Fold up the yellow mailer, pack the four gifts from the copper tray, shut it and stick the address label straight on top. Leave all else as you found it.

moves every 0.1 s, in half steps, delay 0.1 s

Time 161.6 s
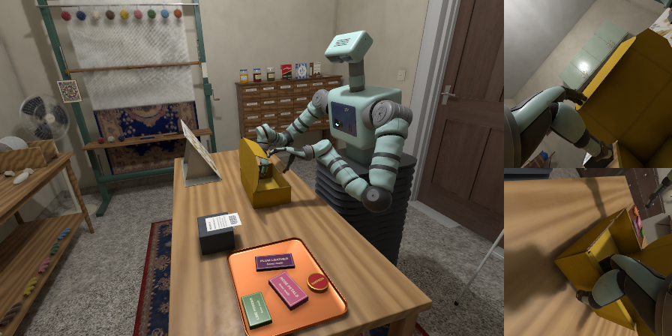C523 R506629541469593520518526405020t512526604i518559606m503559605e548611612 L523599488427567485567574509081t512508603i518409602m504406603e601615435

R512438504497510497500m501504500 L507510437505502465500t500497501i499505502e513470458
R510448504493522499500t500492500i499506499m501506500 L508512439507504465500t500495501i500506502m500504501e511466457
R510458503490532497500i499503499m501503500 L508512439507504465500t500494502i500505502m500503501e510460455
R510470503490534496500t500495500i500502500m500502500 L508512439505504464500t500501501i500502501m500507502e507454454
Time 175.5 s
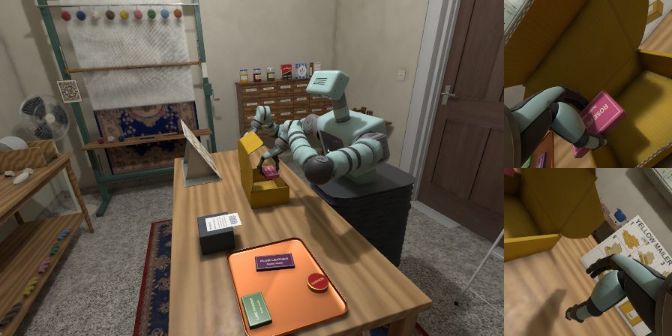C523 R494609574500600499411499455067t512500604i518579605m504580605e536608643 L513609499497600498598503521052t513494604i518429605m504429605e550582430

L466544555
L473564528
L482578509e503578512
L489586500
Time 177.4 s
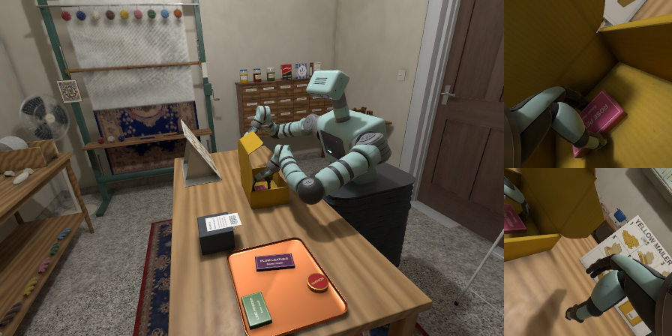C523 R494609574500600499411499455067t512500604i518579605m504580605e536608643 L505639509497600499598503521052t513494604i518429605m504429605e547608442

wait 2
Lt501489500i499506500m500504500
Lt500497500i500502500m500501500
Lt500501500i500499500m500499500
Lt500501500i500499500m500499500
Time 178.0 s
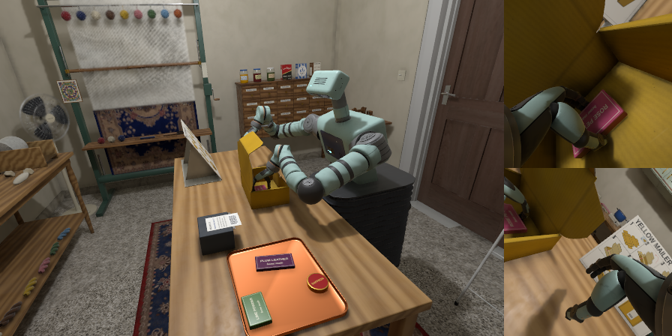C523 R494609574500600499411499455067t512500604i518579605m504580605e536608643 L505639509498600499598503521053t513494604i518429605m504428605e547608443

Lt500502500i500498500m500498500
Lt500502500i500498500m500498500
Lt500506500i500493500m500494500
Lt500506500i500495500
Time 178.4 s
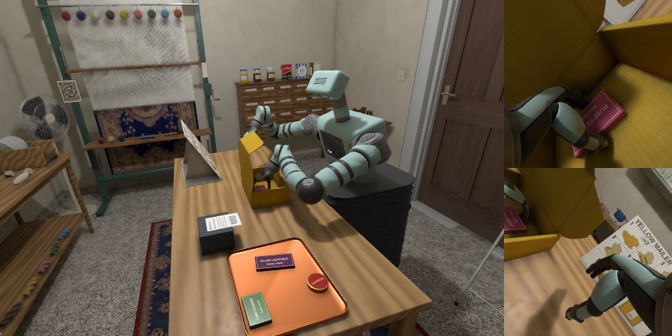C523 R494609574500600499411499455067t512500604i518579605m504580605e536608643 L505639509498600499598503521058t513496604i518426605m504426605e547608443

Lt500506500
hold
L502494499t500499500
L504470499
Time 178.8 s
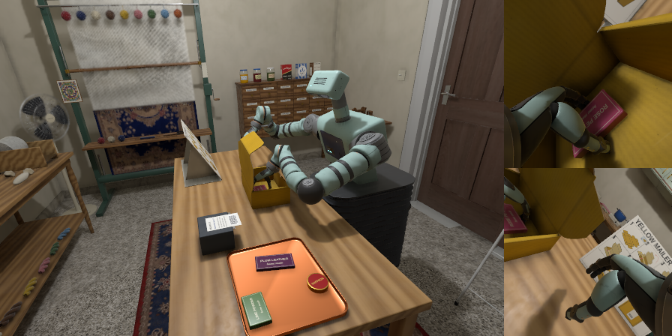C523 R494609574500600499411499455067t512500604i518579605m504580605e536608643 L505639509497600499598503521069t513503604i518421605m503421605e547608442

L506444498i500499500
L509424501
L513414499
L524414484500492500500
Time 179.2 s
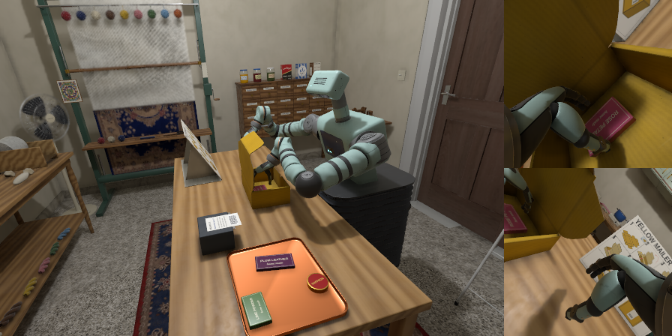C523 R494609574500600499411499455067t512500604i518579605m504580605e536608643 L506627509497600499598503521068t513501604i518421605m503421605e545599442

L535426464500482500500m500499500
L541446440500474500500
L541464421500466500500e541398447
L535482410500462500500e550418443
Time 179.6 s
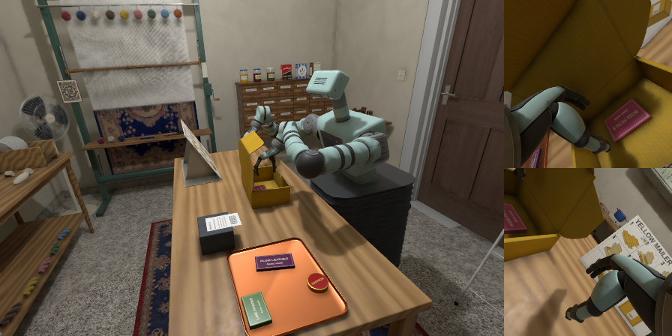C523 R494609574500600499411499455067t512500604i518579605m504580605e536608643 L512611502496600499594504533068t513501604i518420605m503420605e546578436

L526496405499462498500t500501500i500499500e556434447
L521502403499462498500
L520502401499462498500
L518504400499462498500
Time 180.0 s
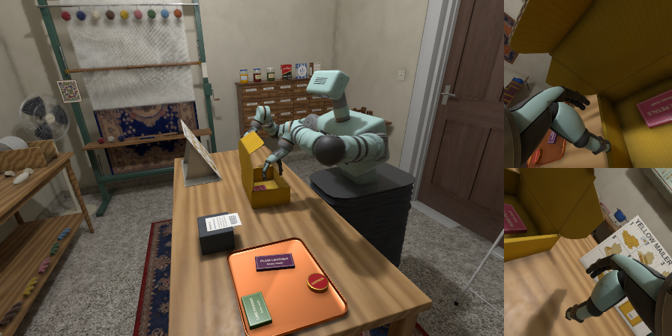C523 R494609574500600499411499455067t512500604i518579605m504580605e536608643 L518608481497600498582504558069t513502604i518420605m503420605e558564424

L515504399500462500500m500499500
L512506396498462501500
L510506397497464499500e557502464
L506508396499464498500e553508466
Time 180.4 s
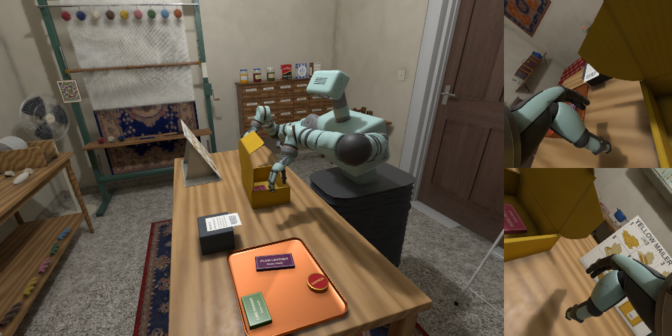C523 R494609574500600499411499455067t512500604i518579605m504580605e536608643 L521609459498600498562503579070t513502604i518420605m503420605e572561413

L501508396500462500500t500501500i500499500m500499500e549508472
L499508395498462501500
L494510395498464501500
L490512394498464501500
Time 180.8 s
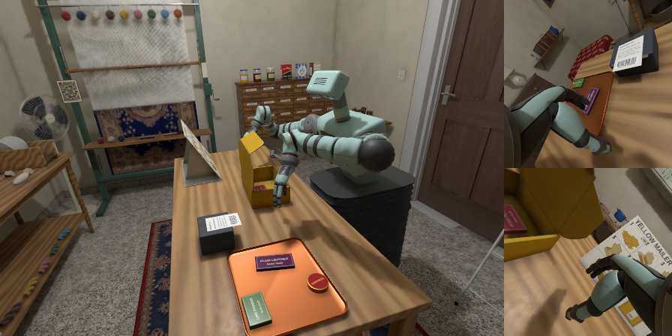C523 R494609574500600499411499455067t512500604i518579605m504580605e536608643 L520610436499600498538502593071t513503604i518419605m503419605e583563406

L486514396497464499500
L481514395498464501500
L478516399498466501500
L476516404498470501500
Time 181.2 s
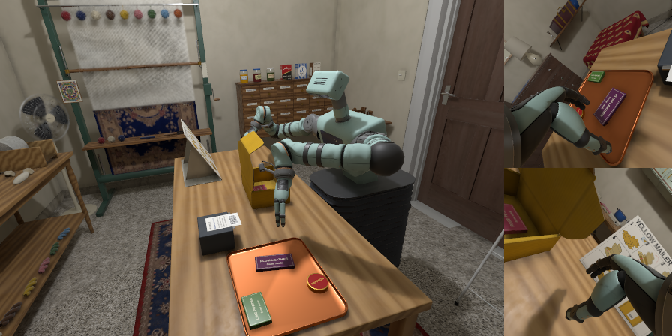C523 R494609574500600499411499455067t512500604i518579605m504580605e536608643 L517612413500600498511502599072t513503604i518418605m503419605e587565404

L478514418498474501500
L486510454
L497506488496496501500
L503502501
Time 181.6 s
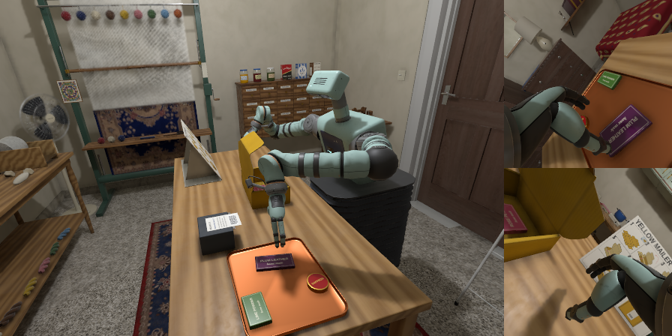C523 R494609574500600499411499455067t512500604i518579605m504580605e536608643 L512615396501600498492502600072t513503604i518418605m503419605e584568405

hold
L498508501
L493532503
L487556505500502500500
